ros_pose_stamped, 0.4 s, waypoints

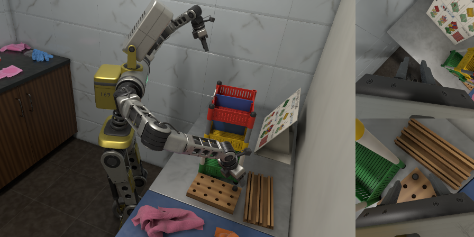R 536 -351 103, 39 28 -88, 59 -81 0, 72. L 408 330 443, 41 8 -91, 18 -98 0, 30. Base. Camera 230 -1265 936, 3 85 -52, 100 1 9
right_pose: {position: {x: 0.5359, y: -0.3510, z: 0.1030}, orientation: {x: -0.921, y: -0.299, z: -0.237, w: 0.076}}
right_gripper: {position: 0.0723}
left_pose: {position: {x: 0.4075, y: 0.3305, z: 0.4428}, orientation: {x: -0.973, y: -0.087, z: -0.214, w: 0.020}}
left_gripper: {position: 0.0296}
base: {forward: 0.0000, left: 0.0000, turn_left: 0.000}

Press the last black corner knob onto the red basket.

right_pose: {position: {x: 0.5368, y: -0.3510, z: 0.0965}, orientation: {x: -0.920, y: -0.300, z: -0.240, w: 0.076}}
left_pose: {position: {x: 0.4073, y: 0.3304, z: 0.4429}, orientation: {x: -0.973, y: -0.083, z: -0.215, w: 0.018}}
base: {forward: 0.0000, left: -0.0001, turn_left: -0.001}
